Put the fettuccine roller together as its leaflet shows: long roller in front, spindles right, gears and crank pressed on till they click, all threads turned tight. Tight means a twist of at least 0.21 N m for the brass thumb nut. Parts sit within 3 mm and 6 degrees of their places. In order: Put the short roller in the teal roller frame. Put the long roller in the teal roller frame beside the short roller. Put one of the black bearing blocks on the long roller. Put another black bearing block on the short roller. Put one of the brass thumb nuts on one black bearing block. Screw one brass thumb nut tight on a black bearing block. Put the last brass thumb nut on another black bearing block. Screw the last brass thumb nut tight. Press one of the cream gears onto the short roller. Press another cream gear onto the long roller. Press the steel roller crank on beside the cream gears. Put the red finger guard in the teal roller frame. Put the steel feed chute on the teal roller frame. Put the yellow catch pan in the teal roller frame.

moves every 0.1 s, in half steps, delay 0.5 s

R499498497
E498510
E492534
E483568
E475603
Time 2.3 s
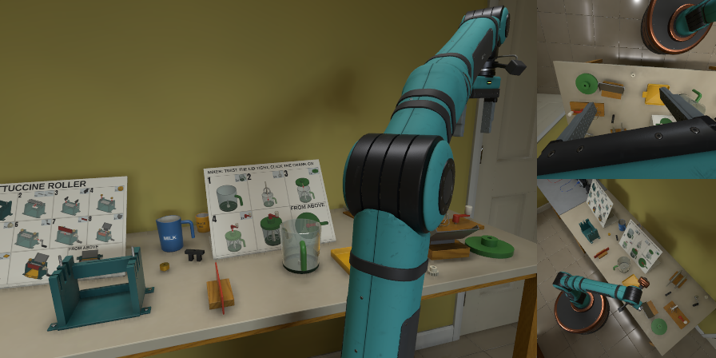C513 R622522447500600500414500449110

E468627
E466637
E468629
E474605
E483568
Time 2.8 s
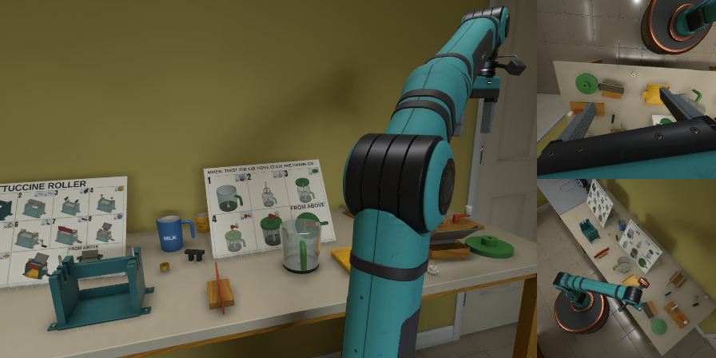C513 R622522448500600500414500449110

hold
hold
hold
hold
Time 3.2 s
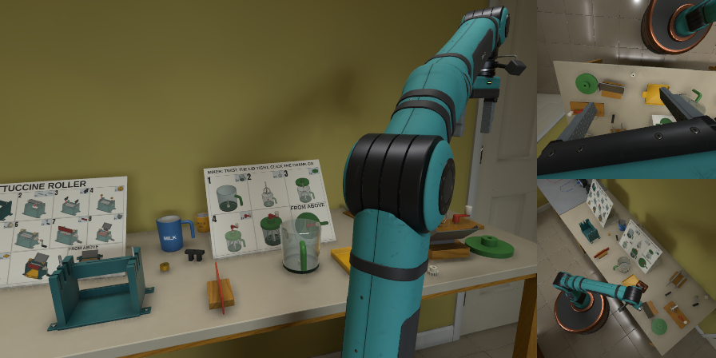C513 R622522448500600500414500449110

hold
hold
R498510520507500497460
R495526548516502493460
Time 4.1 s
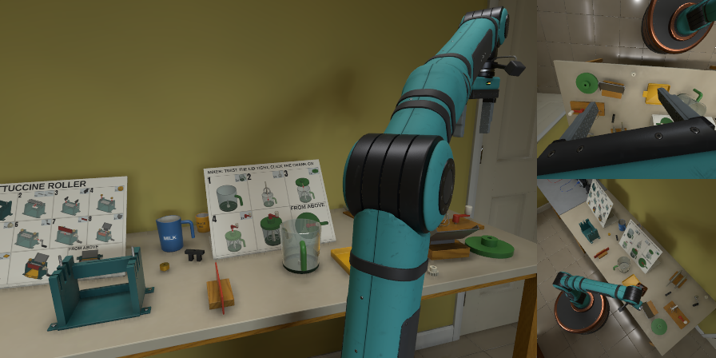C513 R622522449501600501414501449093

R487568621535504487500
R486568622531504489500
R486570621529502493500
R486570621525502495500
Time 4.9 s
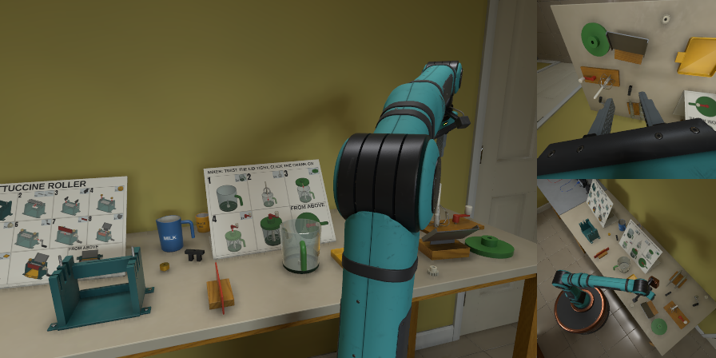C513 R619544487516593534415530457043

R482570618511502509500
R482572616508502512500
R481572615504502512500
R481572615499500514500
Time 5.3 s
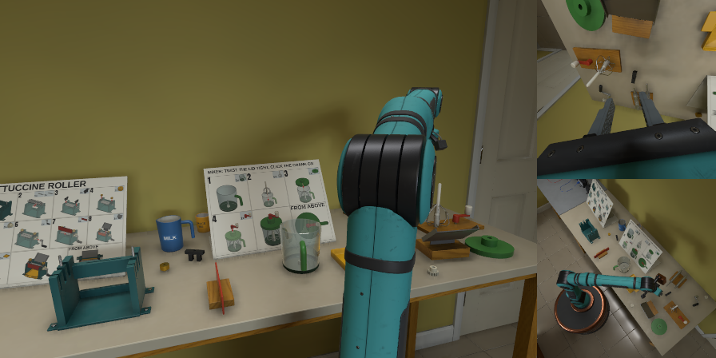C513 R616556507517588544414536463043

R482572615496500516500
R480572614494500517500
R479572612491500518500
R480572610488498521500
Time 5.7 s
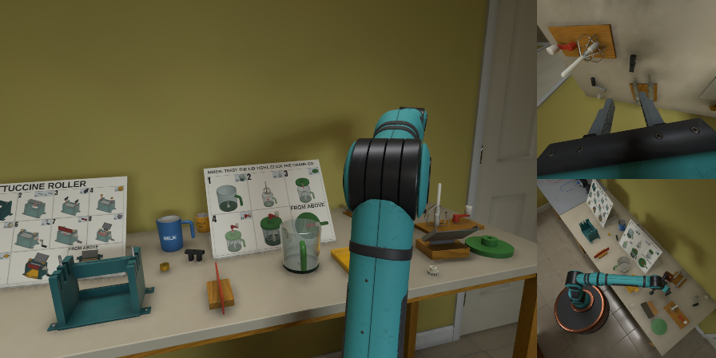C513 R613568527514586548412533466043

R478570607485498522500
R481566600486498520500
R482558590486498518500
R484548573488498515500
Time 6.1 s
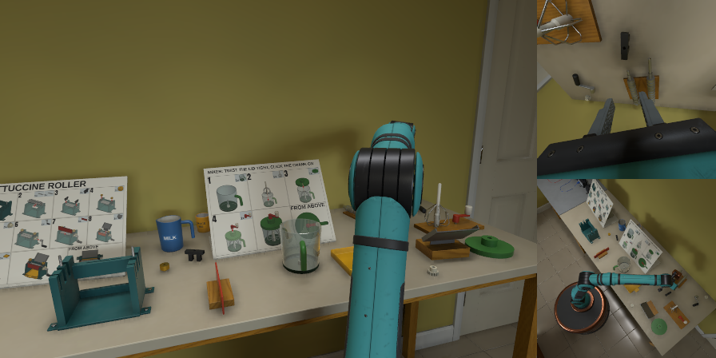C513 R610583549505589545409523465043

R487538559490498513500
R490526541494498510500
R494516526495500507500
R497506512
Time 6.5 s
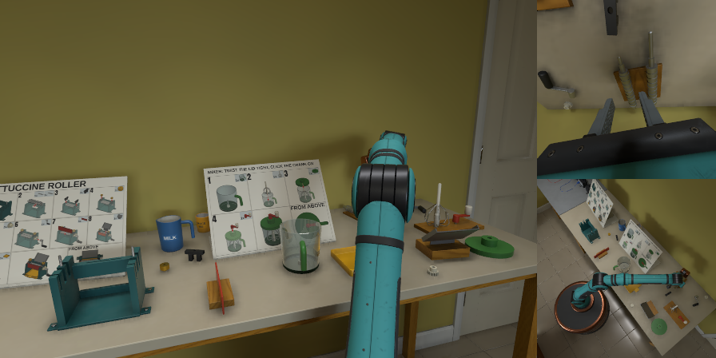C513 R607593565495592538408510463043

hold
hold
hold
hold
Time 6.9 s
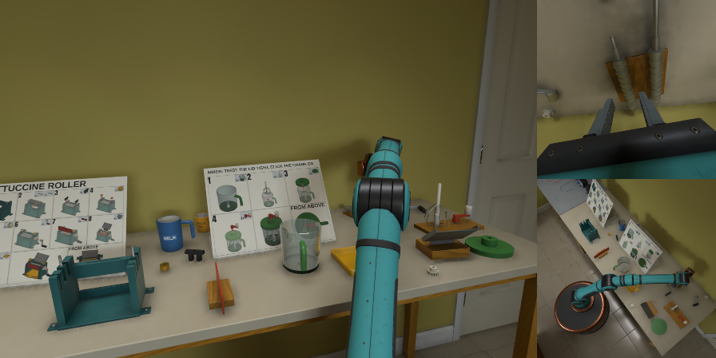C513 R605600575488594532408501462043

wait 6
R500494496
R500492496
hold
hold
hold
R495514502
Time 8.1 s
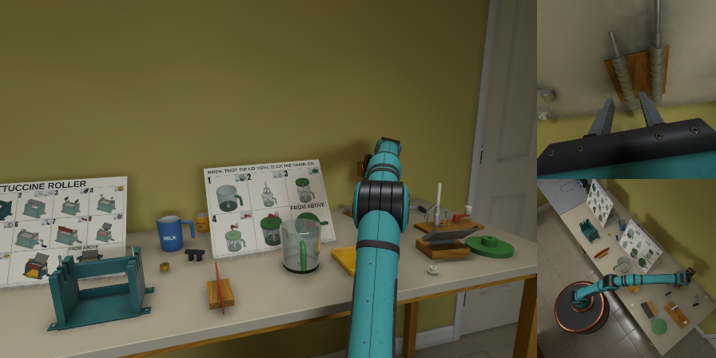C513 R605601576487594532407500462043

R491530505
R490544509
R492544510
R494540508502500501500
R494534508
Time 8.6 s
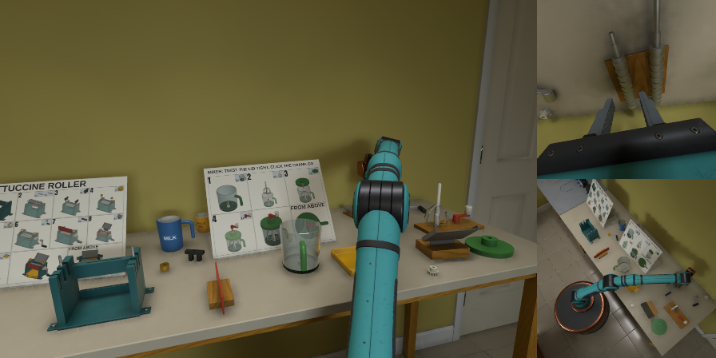C513 R605600576487594532407500462043

R496526505
R497518503
R498508499
R498502499
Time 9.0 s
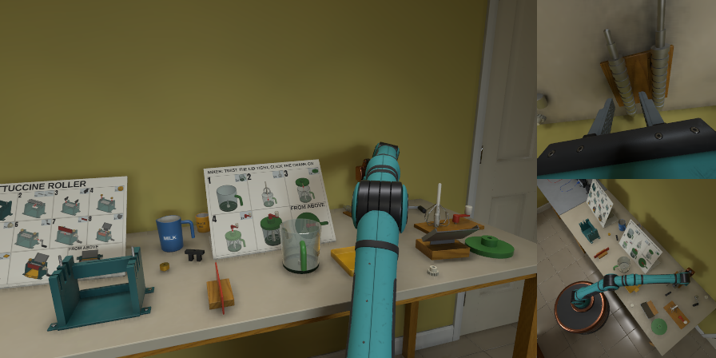C513 R603607577487594531407500462043

R499498497
hold
R499496497500500500460
R499496497500500500460
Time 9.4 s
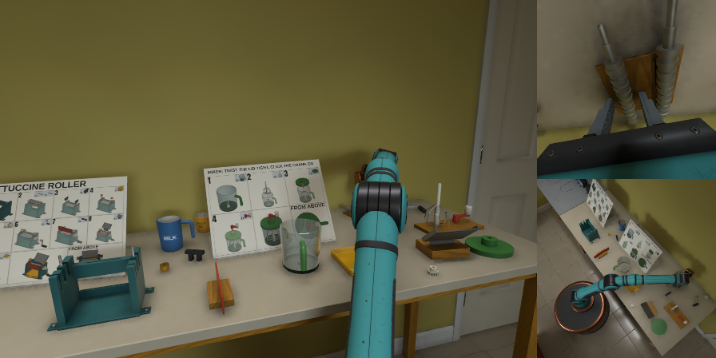C513 R603612579487594532407500462043

R499496497500500500461
hold
R499488497
R499474497
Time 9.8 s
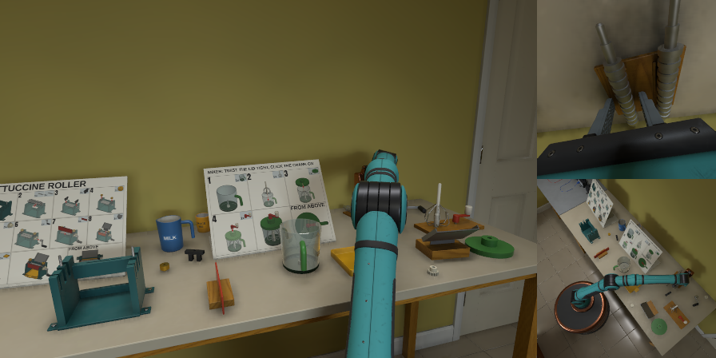C513 R603613579487594532407500462043

R499458497
R500448496
R502454496
hold
hold
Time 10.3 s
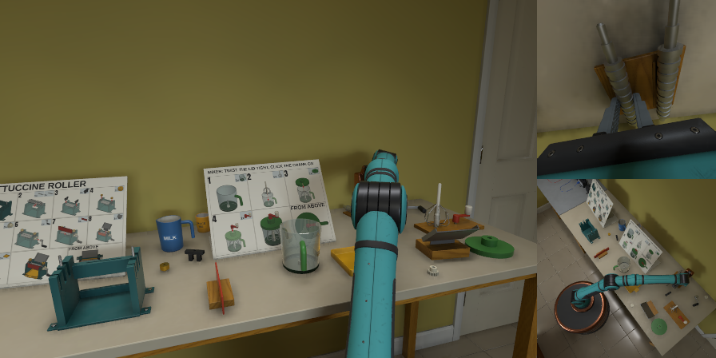C513 R603613579487594532407500462024

R499494497
hold
hold
R489470489507496494500
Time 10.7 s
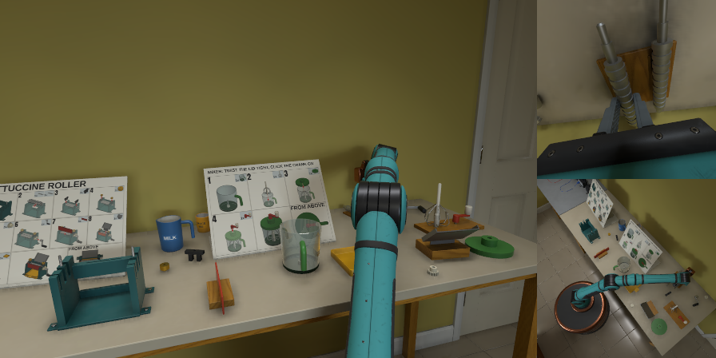C513 R603607579487594532407500462024

R477442482514494486500
R460406471524490478500
R449384463529490473500
R443376460533488471500
R444372459534486469500
